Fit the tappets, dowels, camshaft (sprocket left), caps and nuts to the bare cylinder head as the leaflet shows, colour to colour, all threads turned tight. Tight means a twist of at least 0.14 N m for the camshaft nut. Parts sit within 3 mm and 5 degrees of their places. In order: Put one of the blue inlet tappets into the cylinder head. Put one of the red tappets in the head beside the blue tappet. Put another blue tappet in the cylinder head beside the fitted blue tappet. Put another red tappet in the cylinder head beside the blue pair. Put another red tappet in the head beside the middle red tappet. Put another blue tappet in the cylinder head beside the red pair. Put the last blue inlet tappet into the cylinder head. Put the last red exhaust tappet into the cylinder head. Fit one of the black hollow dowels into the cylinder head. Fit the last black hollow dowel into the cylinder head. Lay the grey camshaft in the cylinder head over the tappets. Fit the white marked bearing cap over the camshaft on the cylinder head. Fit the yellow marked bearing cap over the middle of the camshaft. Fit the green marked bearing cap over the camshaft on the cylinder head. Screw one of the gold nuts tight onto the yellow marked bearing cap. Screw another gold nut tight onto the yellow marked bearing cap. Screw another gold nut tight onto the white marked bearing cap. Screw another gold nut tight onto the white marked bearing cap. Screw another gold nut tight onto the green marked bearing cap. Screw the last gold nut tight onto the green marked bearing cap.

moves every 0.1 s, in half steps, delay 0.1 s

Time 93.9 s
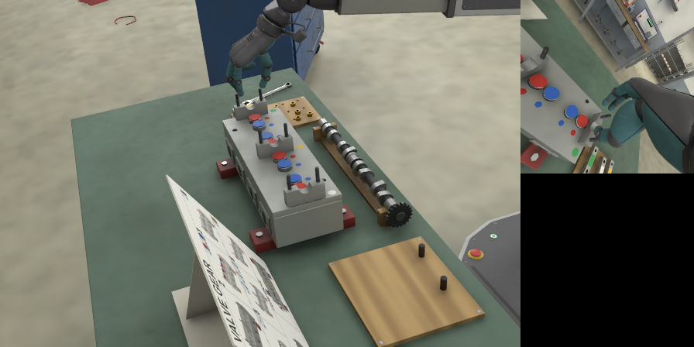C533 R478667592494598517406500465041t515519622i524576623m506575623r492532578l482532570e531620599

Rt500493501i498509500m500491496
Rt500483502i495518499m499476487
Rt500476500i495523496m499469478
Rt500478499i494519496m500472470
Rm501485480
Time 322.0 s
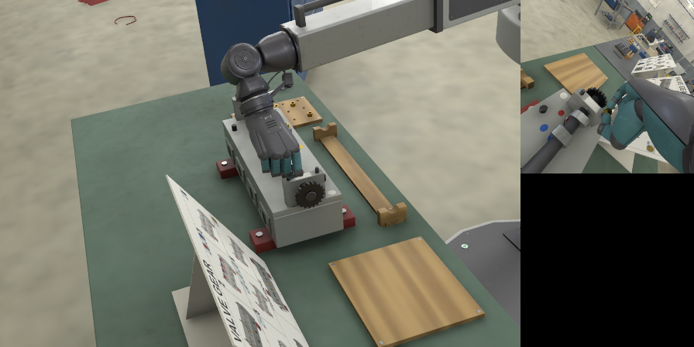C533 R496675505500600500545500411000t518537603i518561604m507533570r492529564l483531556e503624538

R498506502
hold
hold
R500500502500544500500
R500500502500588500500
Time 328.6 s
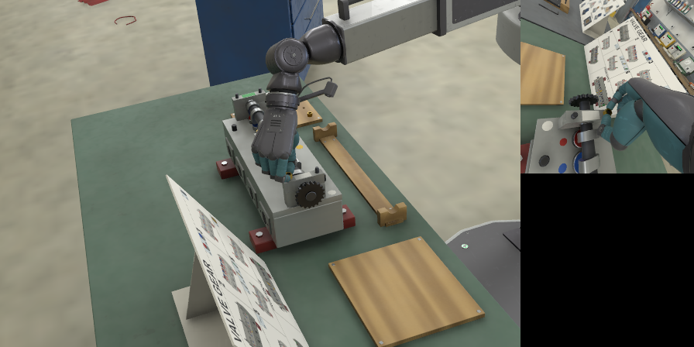C533 R496676506502600500457501410000t517536604i519560604m507533580r492530572l484531563e526625543

R504498502500604504500m500499496r500499496
R504500500502604502500m500499496r500499496l500500498
R502500500502604502500m500499496r500499496l500501498
R502498500502606502500
R502498500502606502500m500500497r500500497
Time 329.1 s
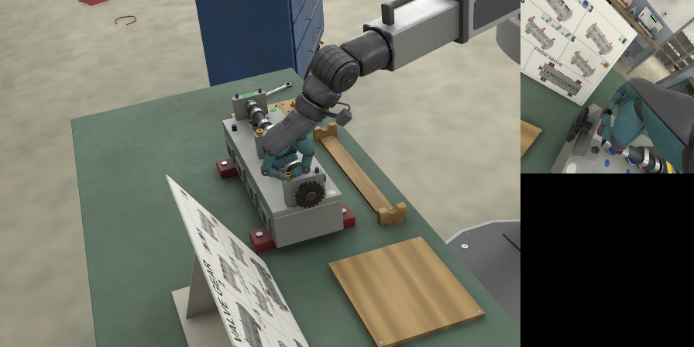C533 R497676506501600499401501488000t518536604i519560605m507532574r492528567l483530558e544625528

R500498500502606502500
R500498500502606502500
R500500498502606500500m500501498r500501498
R500500498502606498500
R498498498502604498500
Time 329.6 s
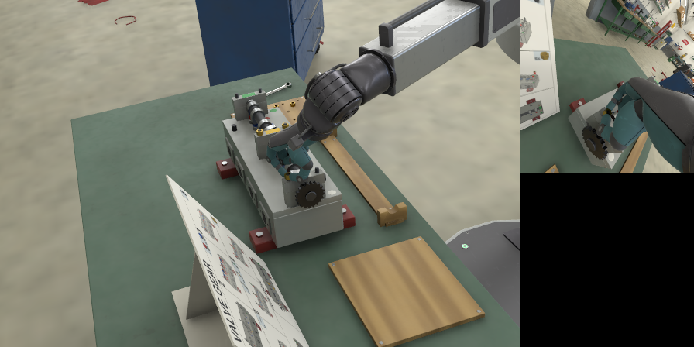C533 R498677506499600498437501578000t518536604i519559605m507532571r492528565l483531557e537625504

R498498498502600498500
R498498500502560498500
R498498502502522498500
hold
Rt500505497i501494496r499500498
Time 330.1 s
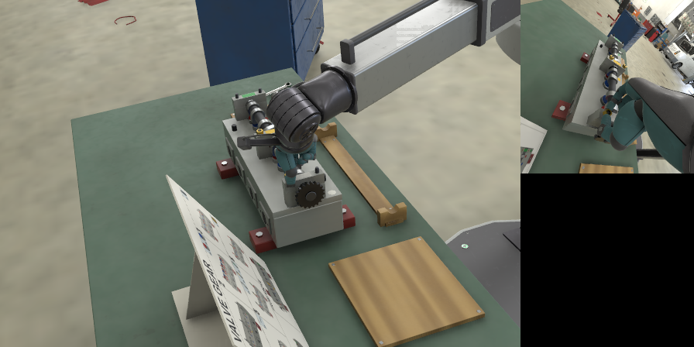C533 R498676505499600500499500600000t518536604i519559605m507532569r492529564l483531557e521625494

Rt500503498i500496498r499500499
R498498502500498498500t500501499i500499499r500500499
R498496502500496498500t500499500i500501500r501500500
R500496502500492500500
R500496502500480500500t500499500
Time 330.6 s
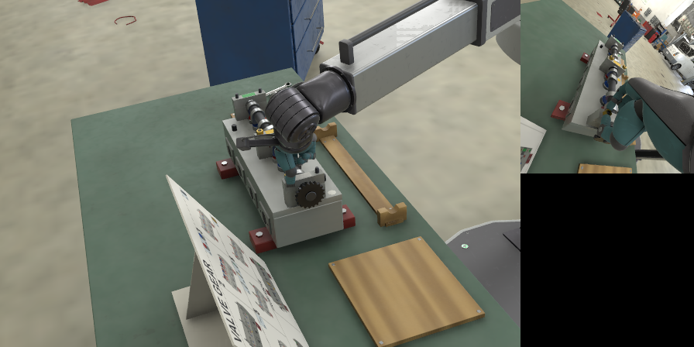C533 R498676505500600500497500600000t518535604i518561605m507532569r493529565l483531557e521625494

R500496504500446500500t500499500i500501500
R498498504500412500500t500496500i499503500r499500500
R500498504500396500500t500495501
R500498504500392500500t500497499i500502500
R500500504498392502500t500500499m500501508r500500503l500500506
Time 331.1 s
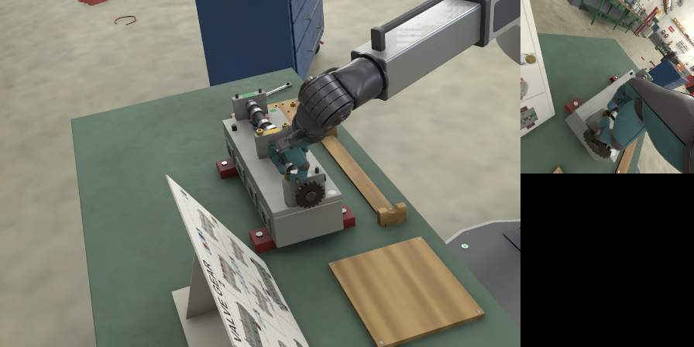C533 R497676506501600501434500575003t518530605i518564605m507532569r492529565l483531557e535624502

R498500504498390502500m500501511r499502506l500500505
R498500504498392500500t500501500m500502511r499502508l499501509
R498500502498392500500m500501505r499501506l499501506
R498500502498392502500m500501503r500500505l500500503
R496500501498392500500m499501503r500501503l500501502
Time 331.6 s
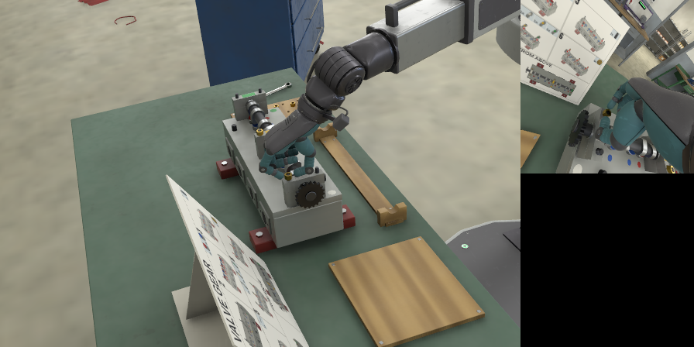C533 R497676506501600501402501482003t518531604i518564605m507534581r492530574l482531566e544624526

R496500503496394500500r500501503l500501502
R494500501496392500500m500501503l500501505
R496502500496392498500m500501503
R496502500496392498500m500501503
R496502498496392498500m500501502
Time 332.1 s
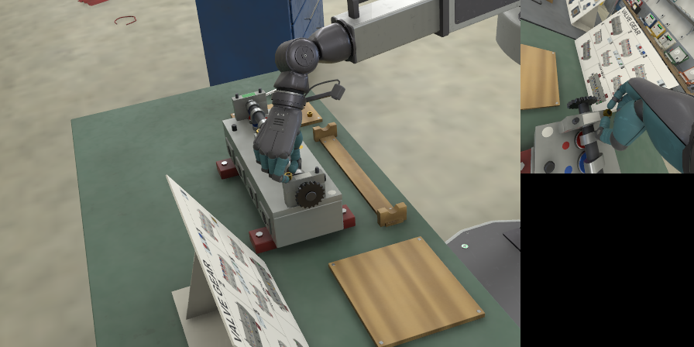C533 R497676506499600501464501407004t518531604i518564605m506535585r492531578l482532570e528624543

R496502498499398496500m500501501
R496502500499438496500
R498500502498478498500
hold
hold
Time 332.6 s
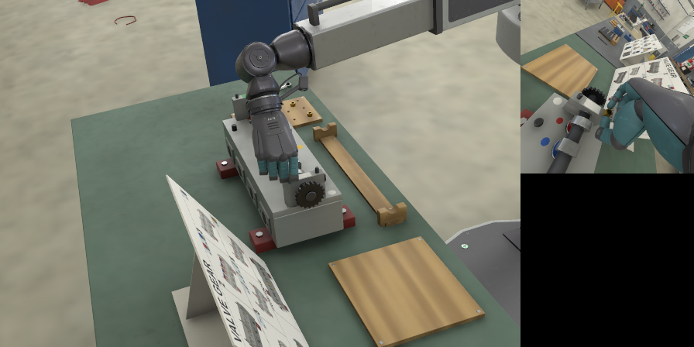C533 R496676505499600500522500403004t518531604i518564605m506536587r492531578l482532570e509625542

R498500502500502498500t500502500i500498499
R498500500500504498500t500505500i501495499
R500500500500508500500
R500500502500520500500i501495499
R500500504500554500500t500498500i499500500
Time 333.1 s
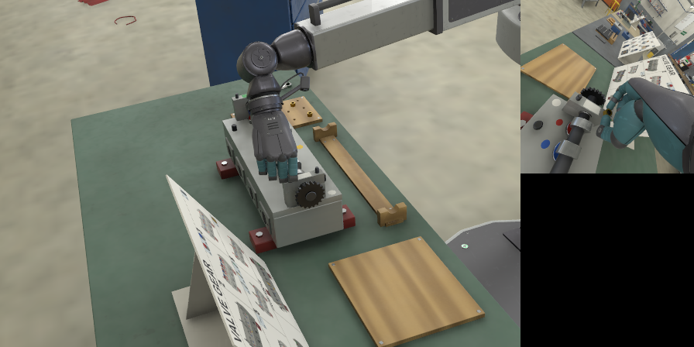C533 R496676505500600500517500401000t517535604i519560604m506536587r492531578l482532570e510625542

R500500504500588500500t500500499i500498499m500500499r500500499l501500500
R501500504500604502500t501503497i501495497m500498496r500499496l501499497
R501498504500608502500t501505497i501494496l502499496
R501498504500608502500i501494497m500498496r500499496
R502498502500608504500t500505498i501493497m500498496r500499496l502500496
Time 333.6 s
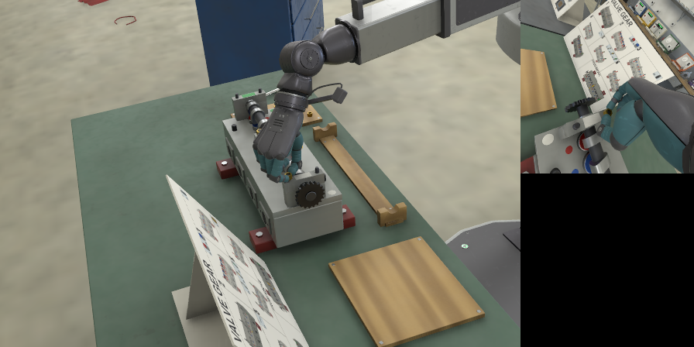C533 R496677506502600500436501423000t518535603i519560604m506535583r492530575l483531567e530625542

R502498500501608504500m500498496r500499496l501499496
R502498500502608502500m500499496r500499496l501499496
R502498500502608502500i501493496m500499496r500499496l501499496
R502498500502608502500t501505497m500499496r500499496
R500498500502608502500m500499496r500499496l500500497
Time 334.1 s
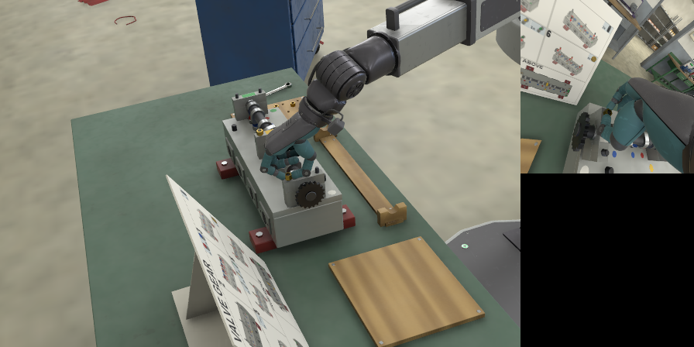C533 R497677506501600499401501516000t517536604i519559604m507532577r492529570l484530561e544625524

R500498500502606502500m500499496r500499496
R500498498504608500500
R500498498502608498500m500500497r500500497l500501499
R498498498502608500500
R498498498502602498500
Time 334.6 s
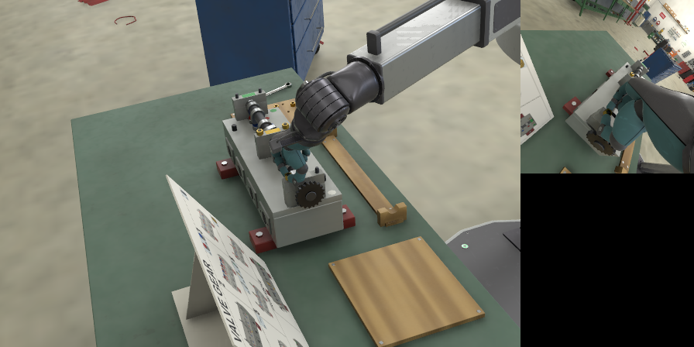C533 R498677505499600499462501592000t518536604i519559604m507532572r492528566l483530558e533625500

R498498500502562498500m500501498r500501497l501501500
R498498502502522498500
hold
R500498502500500498500
Rt500503498i501494497
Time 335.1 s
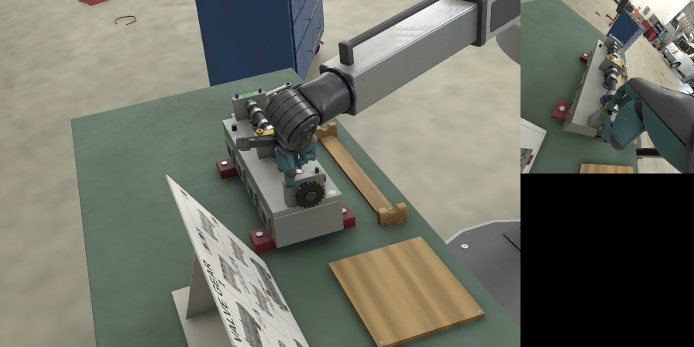C533 R498677505500600500500500600000t518536604i519559604m507533570r492529564l483531556e521626494

R498496502500498500500t500501499i501498499r500500499
R498496502500496500500t500499500i500501500r500500501l500500501
R500496502500492500500r500500501l500500501
R500496502500482500500t500499500i500501500r500500499l500499500
R498496502500446500500t500499500i500501500r500500499l500500499
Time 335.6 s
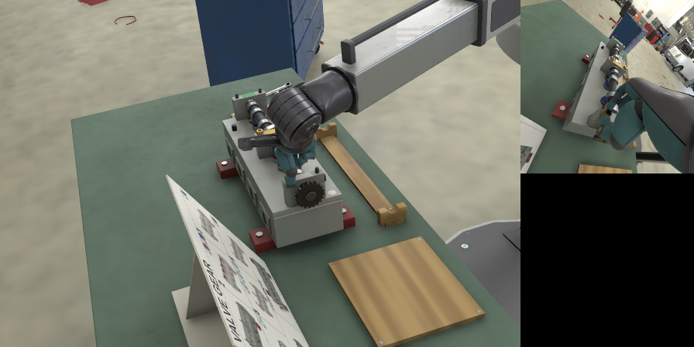C533 R498676505500600500494500600000t518535604i519561605m507533570r493529565l483531557e522625494

R498496504500412500500t500496501i499503500
R500498504500396500500t500497500i499503500
R500500504500392500500m500500505r500500503l500500504
R500500504500392500500m500501506r499501507
R500498502498392500500m500500509r499501505l500500507
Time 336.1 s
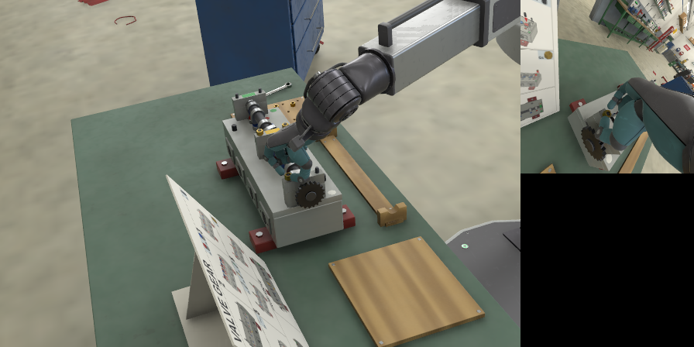C533 R497676506501600501420500560002t518531604i518564605m507532572r493529566l483531558e538625506

R498500502498394502500t499500500m500502509r499500503l500501509
R498500504498394502500i500499500r500501503l500500507
R498500504498392500500m500503505r500501503l500500505
R496500503496392500500m499502504r500501503l500500504
R494500503496394500500r499501503
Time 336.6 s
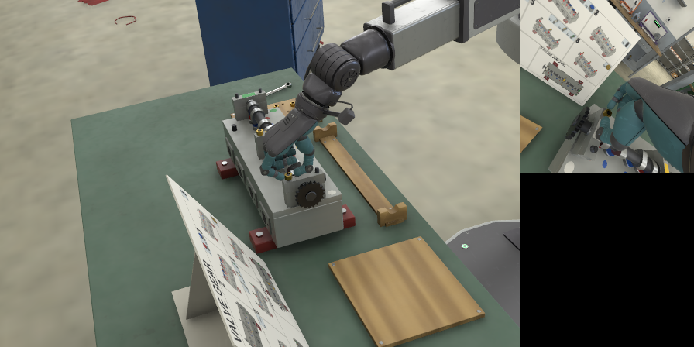C533 R497676506501600502407501463003t517531604i518564605m507535583r492530574l482531567e543624530

R494500501496394500500m500501503r499501503
R496502500496392498500m500501502l500501502
R496502500498392498500r500500501
R496502498498392498500l500501502
R496502498496400498500
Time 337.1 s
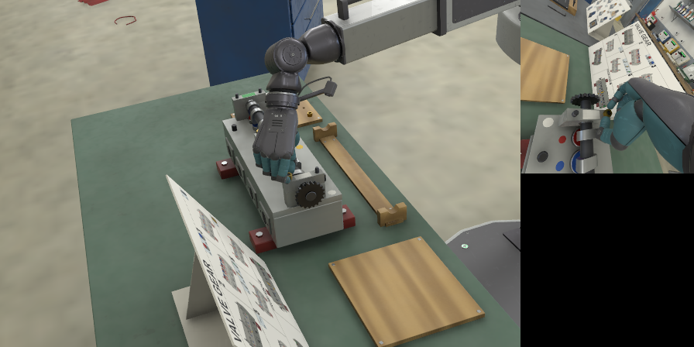C533 R496676505499600502482501402004t517531604i518564605m506536586r491531578l482532569e523625543

R498500500497438496500
R498500502499478496500
hold
hold
R500500502500502500500t500502500i500498500
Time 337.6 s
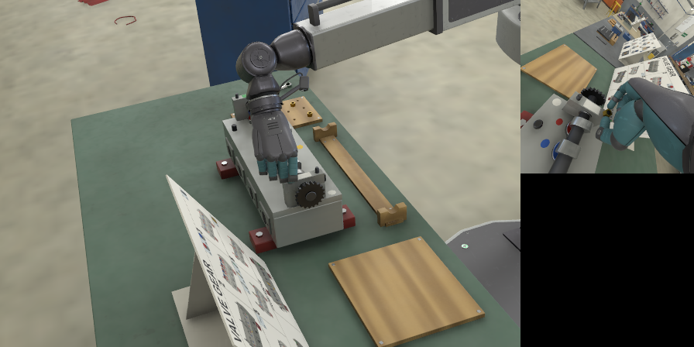C533 R496676505500600500521500402004t517531604i518564605m506536586r491531578l482532570e510625542

R500500502500504500500t500505500i501495499
R500498502500508500500i501495499
R498498502500520500500i501495499
R500500502500554500500t500498499i500499499
R500500504500590500500t501501498i501497498m500499499r500500498l501500499
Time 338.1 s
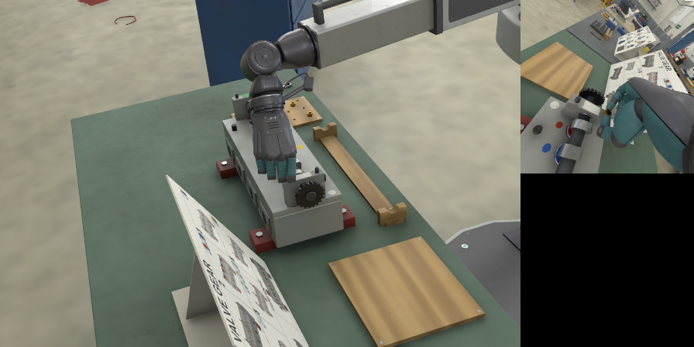C533 R496676505500600500507500400000t517535605i519560605m506536586r491531578l482532570e512625543

R501500506500606502500t501504497i501495497m500498496r500499496l502499496
R501500504500608502500t501506497i501494497
R501500504500610502500i501493496m500498496r500499496l502499496
R502498502500608502500t501505498m500498496r500499496l502500496
R502498502502608502500m500499496r500499496l501499496
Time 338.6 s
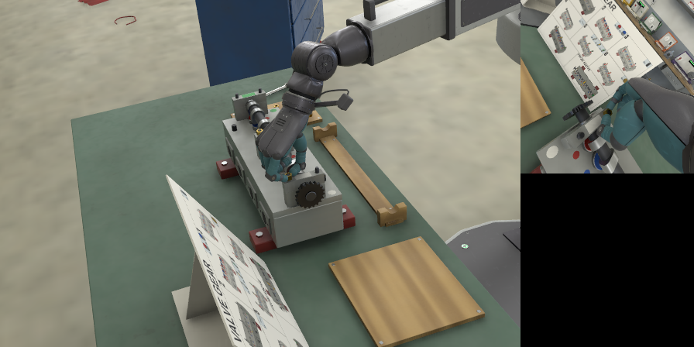C533 R497677506502600500419501441000t518536603i519559604m506534582r491530574l483531565e536625540

R502498502501600504500m500499496r500499496l501499496
R500498502501564504500m501499496r500499496l500499496
R500498502501524504500t500505497m501499496r500499496
Rm500499496r500499496l500501498
Rm500499496r500499496
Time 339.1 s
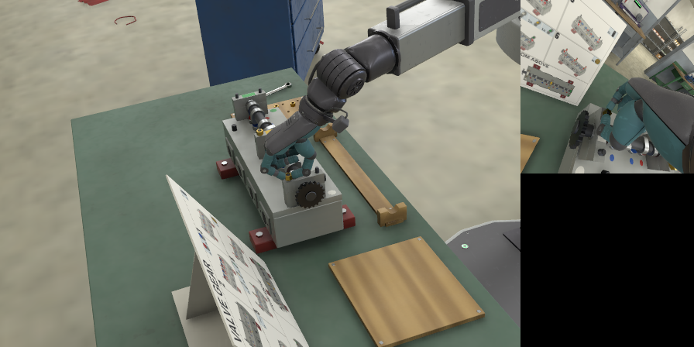C533 R497677506499600500400499496000t518536604i519559604m507532576r492529569l483530559e545625526

Rt500504498i501495497r500500497
R498498502500494498500t500501499i500498499m500500501r500500501l500500501
R498496502500486498500t500499500i500501500m500501503l500499501
R498496502500476500500
R498496502500462500500t500499500i500501500
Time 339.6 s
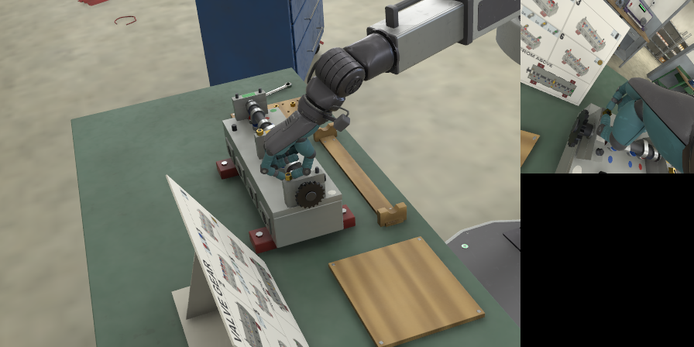C533 R497676506500600500401500488000t518535604i519561605m507532575r492528569l483530559e544625527

R498498502498432498500t500499500i500501500
R498498502498406498500t500496501i499503500
R496498501498394500500t500497500
R496500501498390500500i500502500
R496500500498390498500m500500502r500501502l500500502
